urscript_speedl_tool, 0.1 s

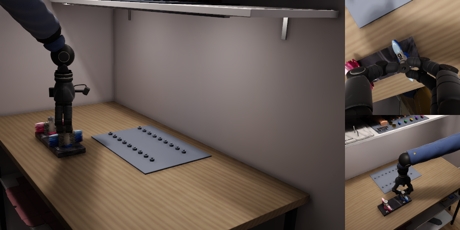R -359 455 1282, 0 100 0, 16 0 -99, 14, tips 0 -19 158, 15 17 159, -15 18 160. Base. Camera 534, 1 29 96, 100 -3 0

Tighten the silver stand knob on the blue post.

speedl(in_tool([0.006, 0.004, 0.004, -0.01, 0.03, 1.88]), a=5)
rq_move(255)
set_thumb([0.000, 0.000, 0.000])
set_index([0.000, 0.000, 0.000])
set_middle([0.000, 0.000, 0.000])
set_base([0.000, 0.000, 0.00])
